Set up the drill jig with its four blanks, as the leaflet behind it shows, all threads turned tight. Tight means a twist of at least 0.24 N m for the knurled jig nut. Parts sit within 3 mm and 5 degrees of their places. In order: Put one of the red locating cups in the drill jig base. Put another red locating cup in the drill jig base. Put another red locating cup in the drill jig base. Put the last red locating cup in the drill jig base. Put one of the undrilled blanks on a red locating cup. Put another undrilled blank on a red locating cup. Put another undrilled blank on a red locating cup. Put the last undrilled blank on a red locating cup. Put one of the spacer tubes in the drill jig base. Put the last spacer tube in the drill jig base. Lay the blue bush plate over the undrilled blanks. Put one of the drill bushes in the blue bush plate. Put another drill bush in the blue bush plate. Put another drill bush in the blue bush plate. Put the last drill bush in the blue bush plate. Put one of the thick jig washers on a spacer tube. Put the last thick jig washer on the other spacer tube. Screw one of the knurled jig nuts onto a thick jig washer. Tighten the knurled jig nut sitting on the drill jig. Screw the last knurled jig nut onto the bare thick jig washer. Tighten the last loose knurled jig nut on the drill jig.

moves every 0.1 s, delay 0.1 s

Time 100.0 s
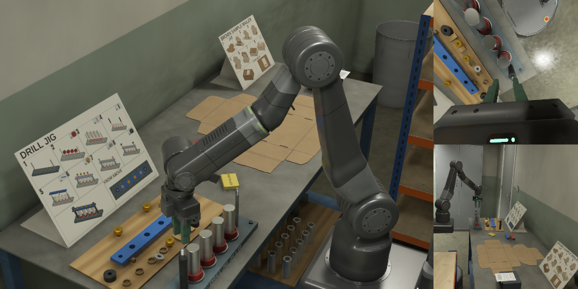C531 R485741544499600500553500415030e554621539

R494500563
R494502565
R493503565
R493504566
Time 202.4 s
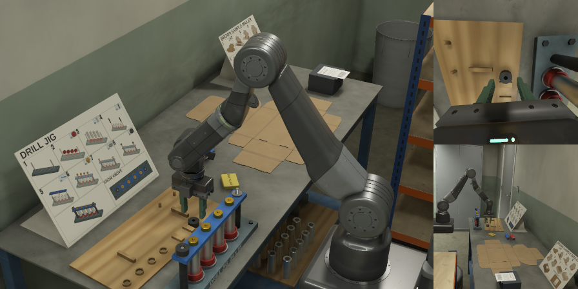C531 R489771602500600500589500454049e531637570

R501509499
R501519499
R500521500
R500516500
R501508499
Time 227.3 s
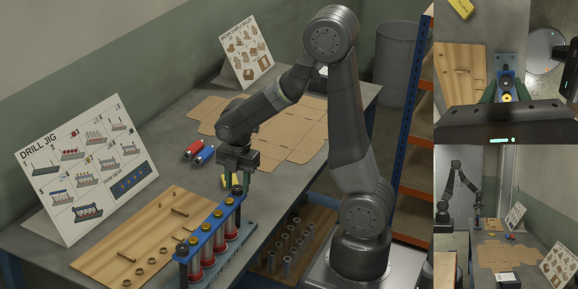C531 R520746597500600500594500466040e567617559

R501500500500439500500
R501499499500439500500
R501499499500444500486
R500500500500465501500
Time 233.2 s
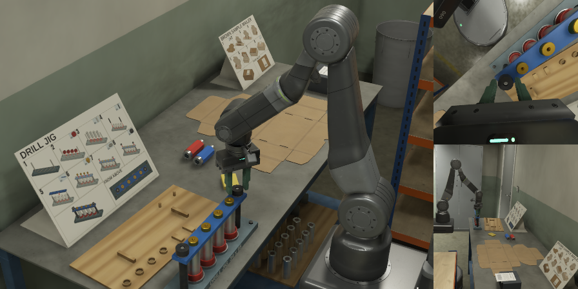C531 R520746597500600500415500447040e567617559

R501500499500487500500
R501500499
R501500500500500500500
hold
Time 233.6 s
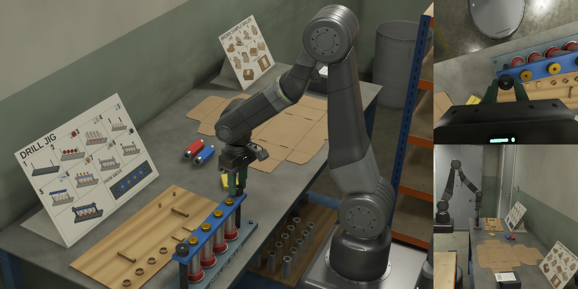C531 R520746597500600500436500423033e567617559

R500499500500504500500
R500499500500522500500
R500499500500542500504
R500500499500553500500
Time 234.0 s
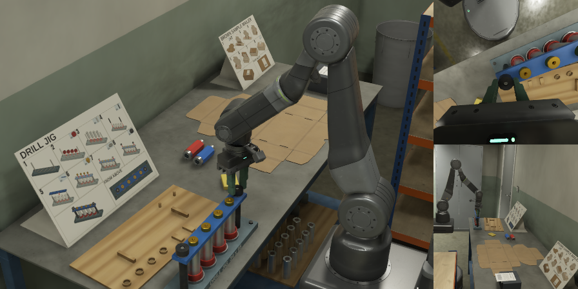C531 R520746597500600500421500439033e566617559

R500500499500555500500
R500500499500554500500
R500500499500554500500
R500500499500555500500
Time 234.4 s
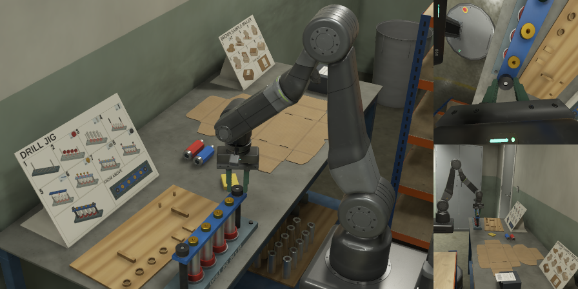C531 R520746597500600500401500514033e566617559

R500500499500555500500
R500500499500555500500
R500500499500555500500
R500500500500554500500
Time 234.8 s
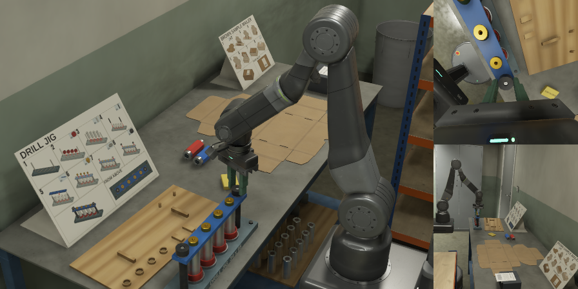C531 R520746597500600500442500581033e566617559

R500500500500551500500
R500500500500533500500
hold
hold
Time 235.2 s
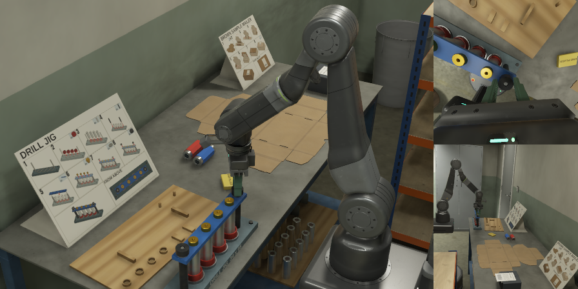C531 R520746597500600500495500600034e566617559

hold
R501499499500501500510
R501499499500501500507
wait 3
R500500500
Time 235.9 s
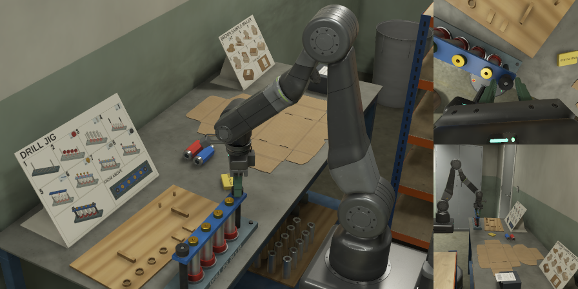C531 R520746597500600500496500600041e566617559

hold
hold
hold
R501491499
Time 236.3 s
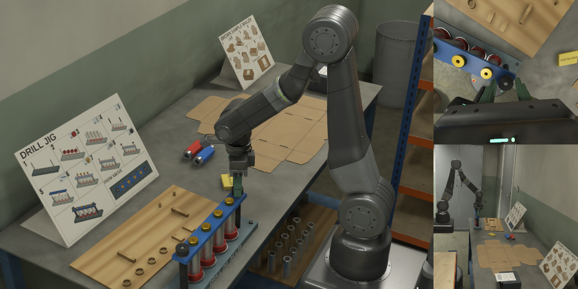C531 R520746597500600500497500600041e566617559

R502482499
R507471497
R511463494500500500540
R514456492
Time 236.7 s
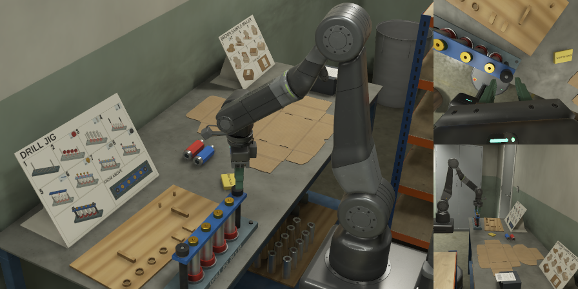C531 R521737596500600500497500600041e573615557

R515455491
R513462492
R511473494
R507486496
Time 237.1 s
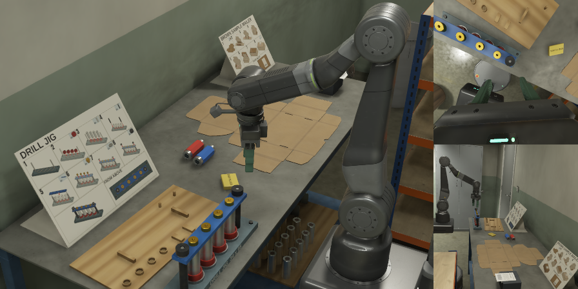C531 R527720593500600500497500600072e590612549

R503495498
R501500499
hold
hold
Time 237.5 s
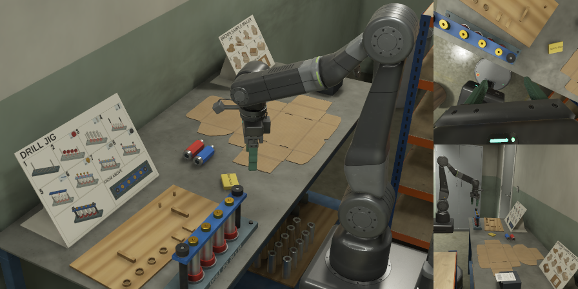C531 R529718592500600500497500600081e594612547

hold
hold
hold
hold
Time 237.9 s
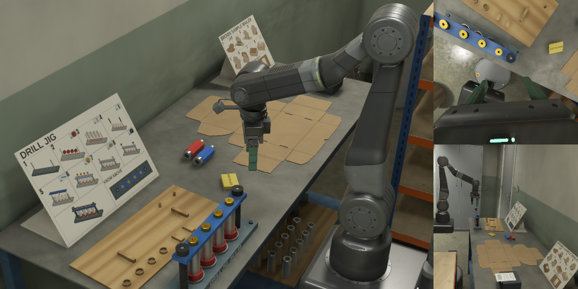C531 R529718592500600500497500600081e594612547

hold
hold
hold
hold
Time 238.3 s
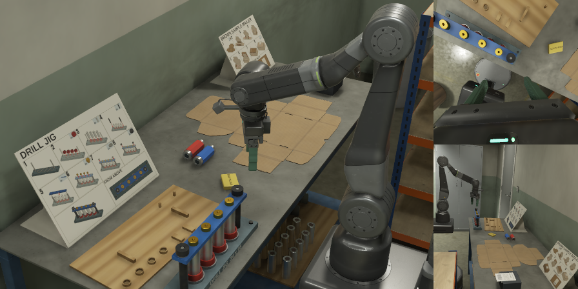C531 R529718592500600500497500600081e594612547

done
